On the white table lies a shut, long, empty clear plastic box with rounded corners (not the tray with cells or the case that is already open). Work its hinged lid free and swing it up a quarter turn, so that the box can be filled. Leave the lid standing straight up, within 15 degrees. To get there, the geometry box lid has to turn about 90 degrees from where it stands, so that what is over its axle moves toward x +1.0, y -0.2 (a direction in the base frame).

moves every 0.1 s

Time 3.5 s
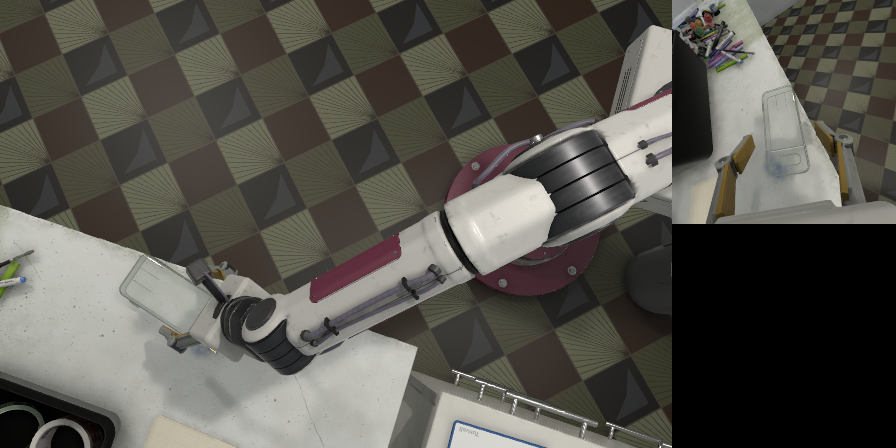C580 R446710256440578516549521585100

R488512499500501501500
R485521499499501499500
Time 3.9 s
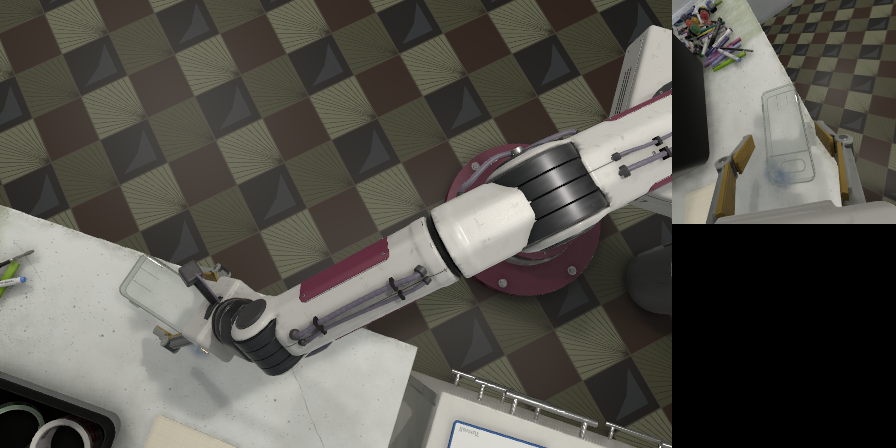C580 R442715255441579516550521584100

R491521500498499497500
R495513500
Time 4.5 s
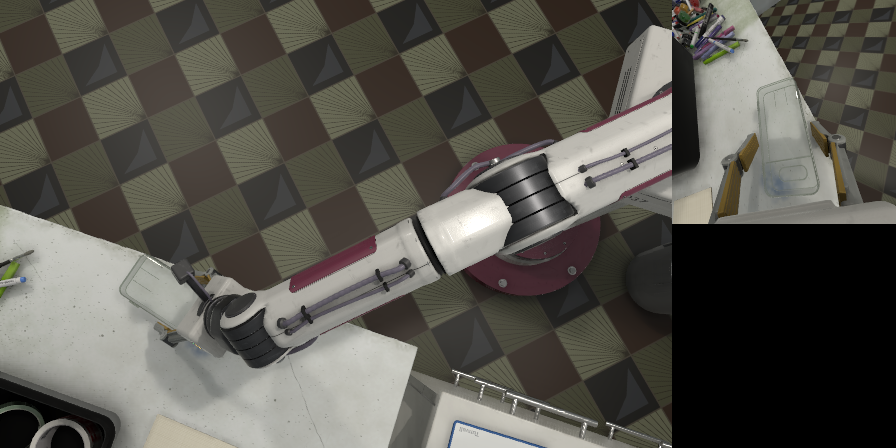C580 R440721255443581514550521584080

R500500500
hold
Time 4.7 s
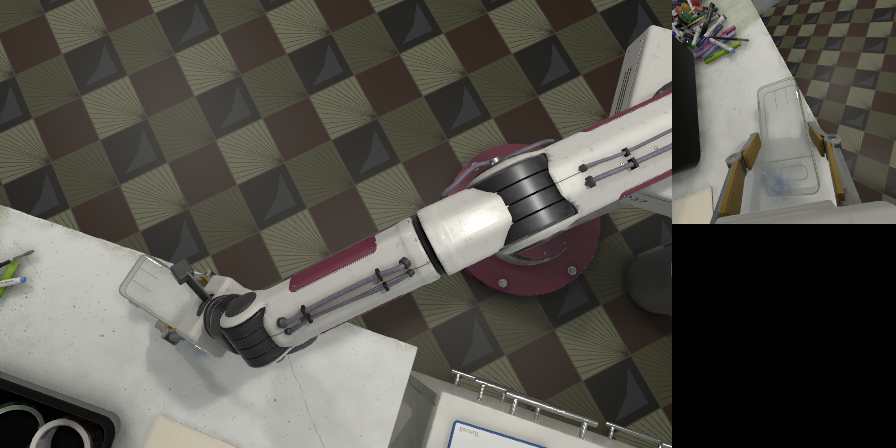C580 R440721255443581513549521584080

hold
hold
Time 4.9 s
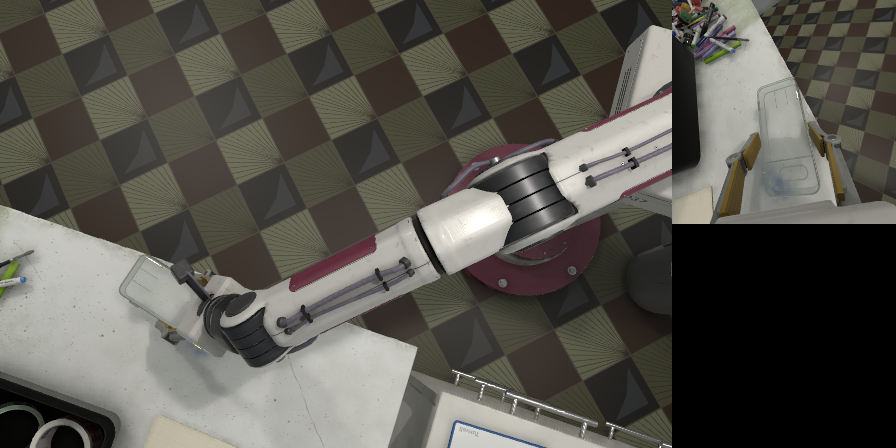C580 R440721255443581513549521584080

R501501500502501502500
R501503500504502504500
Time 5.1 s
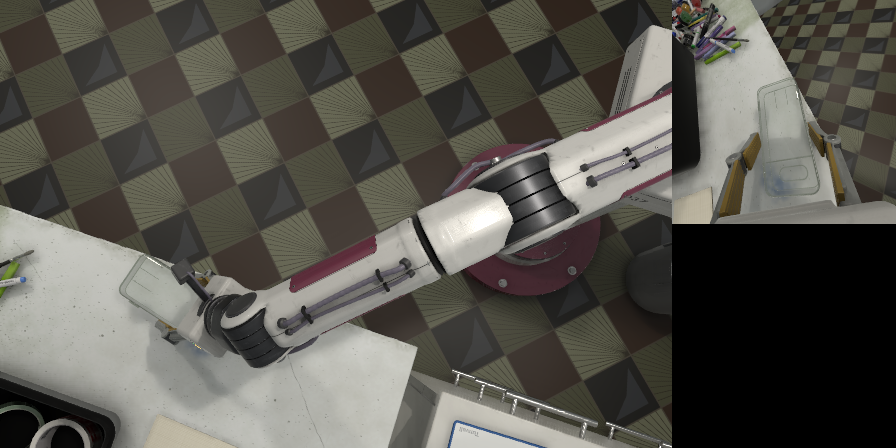C580 R440721255442580514550521584080

R502503499507503509500
R503503498510503512500
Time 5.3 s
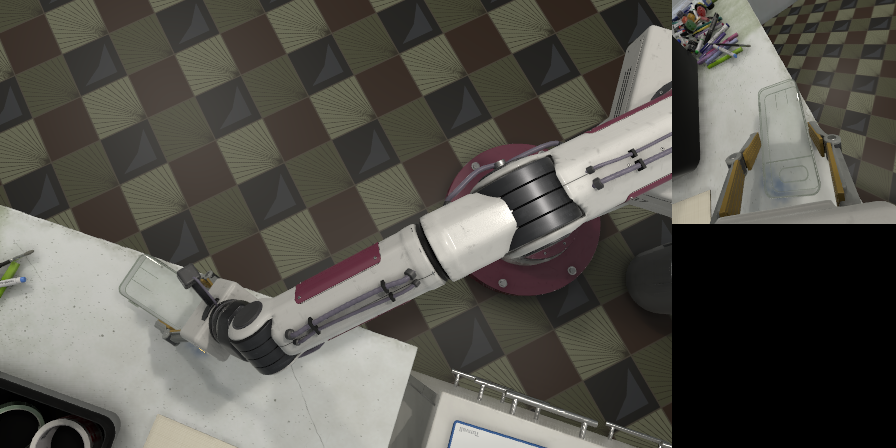C580 R440721255438577518550521584080

R504503497513504515500
R505503496514503515500
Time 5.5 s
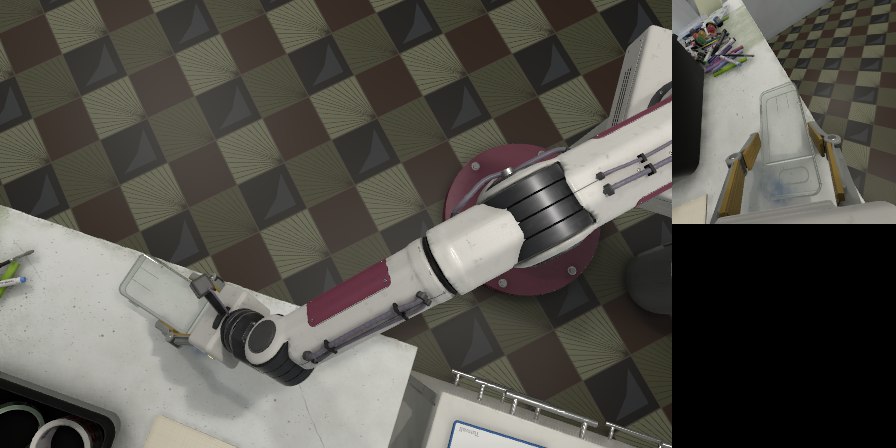C580 R440721255432569524550520584080

R504504497512503512500
R503504497509502509500
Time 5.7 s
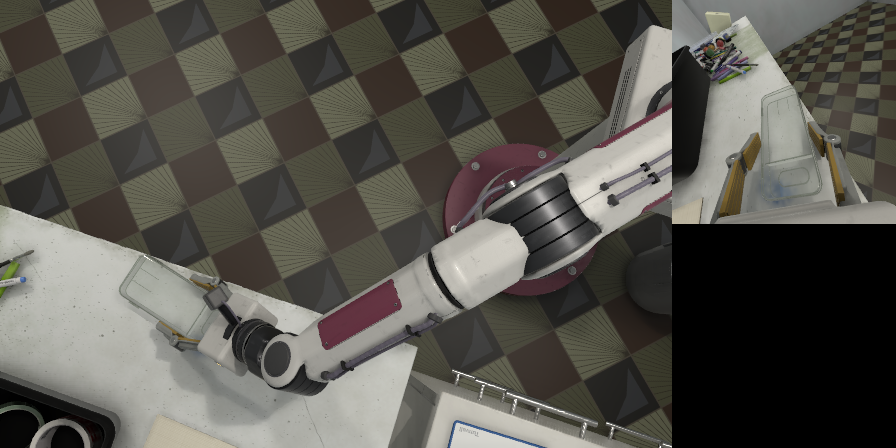C580 R441721254427562530550518585080

hold
R502504499503500502500
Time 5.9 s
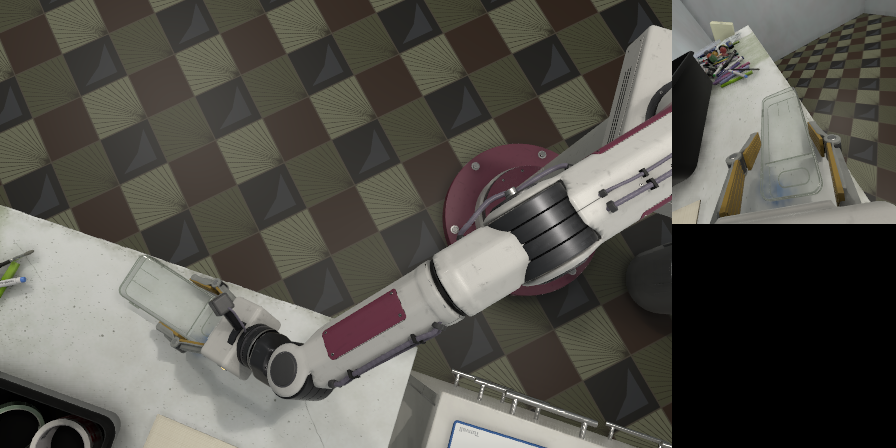C580 R441721254426559532550518584079

hold
hold
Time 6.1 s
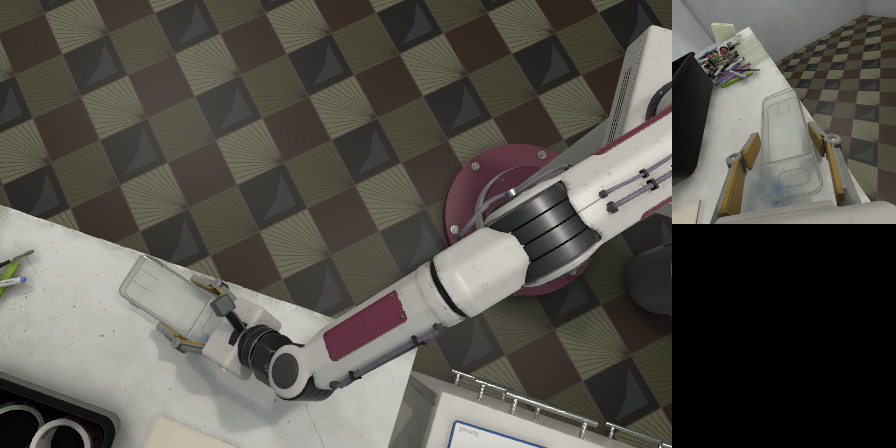C580 R441721254425558532550518585079

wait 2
R501503500501499499514
R501503500501500499507
hold
